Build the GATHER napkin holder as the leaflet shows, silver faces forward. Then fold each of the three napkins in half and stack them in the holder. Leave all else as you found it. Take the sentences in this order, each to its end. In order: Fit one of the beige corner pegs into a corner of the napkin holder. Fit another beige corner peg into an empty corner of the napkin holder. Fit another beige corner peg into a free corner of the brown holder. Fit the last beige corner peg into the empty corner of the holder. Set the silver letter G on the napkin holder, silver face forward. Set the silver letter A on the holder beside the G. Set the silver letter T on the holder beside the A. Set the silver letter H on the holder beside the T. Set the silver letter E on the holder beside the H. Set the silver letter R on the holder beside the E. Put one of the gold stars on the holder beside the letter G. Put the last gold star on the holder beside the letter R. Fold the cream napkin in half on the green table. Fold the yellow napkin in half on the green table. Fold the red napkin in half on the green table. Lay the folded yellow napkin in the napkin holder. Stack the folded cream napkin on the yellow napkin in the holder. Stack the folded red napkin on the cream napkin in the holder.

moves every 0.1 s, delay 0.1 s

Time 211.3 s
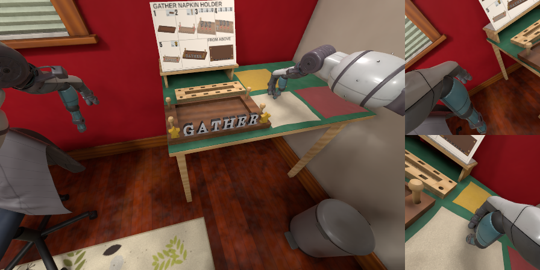C548 R597607421499600504477496597013t521538654i530572655m506569655e652555291 L400581346500600499523499403119t522514652i530370654m506370654e353586238

Rt500508499i500495500m500495500
Rt500508499i500495500m500495500
Rt500508500i500495500m500496500
Rt500508499i500494499
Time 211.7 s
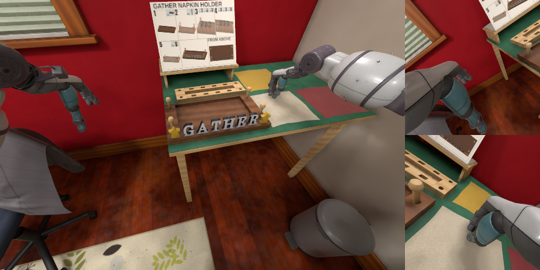C548 R597607421499600504477496597002t521543654i530566655m506563655e652555291 L400581346500600499523499403119t522514652i530370654m506370654e353586238

Rt500509499
R501505502t500510499
Rt500510499
R500505501t501509497m500499499
